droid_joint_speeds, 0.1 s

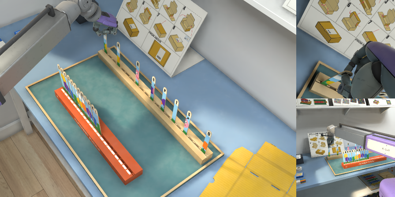R joints -36 96 300 -15 -66 30, 774 491 140, -7 2 -100, 99 15 -6, 0, tips 17 40 104, 20 54 103, 6 36 87, -9 32 78, -18 32 70. Torso joints 523. Base. Camera 464 -601 1101, 27 58 -77, 92 -38 4

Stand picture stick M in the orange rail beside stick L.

[0.00, 0.00, 0.000, 0.00, 0.00, 0.00, 1.00, 0.010, 0.062, -0.043, 0.020, -0.050, -0.049, 0.000, -0.010, -0.010, 0.000, 0.000, 0.000, 0.010, -0.010, -0.020, 0.000, 0.000, 0.000, 0.00]
